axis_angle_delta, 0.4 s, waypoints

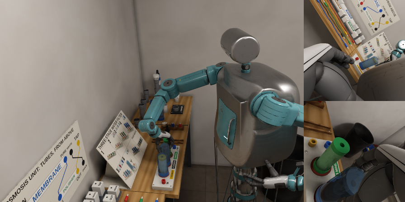R 407 -168 140, 0 0 -100, -92 -40 0, 56, tips 15 10 125, 24 81 125, 7 82 125. L 63 203 218, 24 -97 3, -91 -22 34, 96, tips 15 12 123, 21 -106 124, 4 -106 125. Base. Camera 588 1044 1017, -10 -90 -42, -98 15 -9

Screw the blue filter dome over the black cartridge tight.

right position: 0.0 0.0 0.0; gripper: 3.6; thumb: 0.1 2.3 -0.4; index: -0.2 -1.3 -0.2; middle: -0.1 -1.3 -0.3
left thumb: 0.0 0.0 0.0
